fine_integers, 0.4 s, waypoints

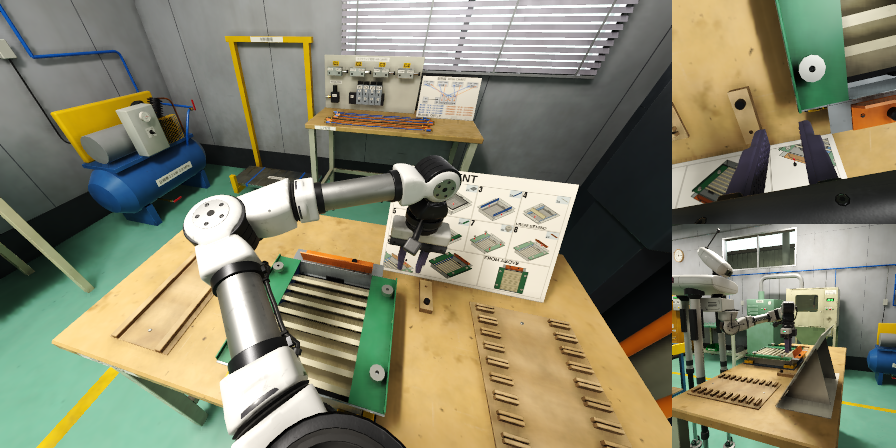R 630 -171 124, 1 0 -100, 26 97 1, 30. Base. Head 0 39. Camera 256 0 550, 78 0 -63, 0 -100 0
62964,-17123,12402,4081,31105,85,2967,0,0,0,-9,6815

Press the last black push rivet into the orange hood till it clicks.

60080,-22659,8518,4084,31136,81,2867,-14,39,1,-76,6808
